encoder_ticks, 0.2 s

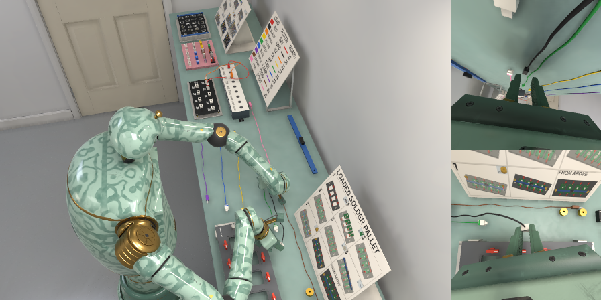R joints 58 38 -67 118 69 -113 89, 501 -160 120, 53 -4 -85, 21 -96 18, 15. L joints 84 1 -120 48 112 -119 6, 553 207 40, -1 73 -69, -100 -2 -2, 22. Torso joints 346. Base. Camera 241 -906 1448, 9 68 -73, 98 -18 -5
2712,2479,1289,3391,2831,764,3065,15,3006,2058,680,2596,3327,695,2119,22,346,0,0,2048

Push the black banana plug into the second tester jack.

2707,2480,1290,3397,2819,766,3076,0,2992,2043,679,2564,3314,696,2093,22,347,0,0,2048
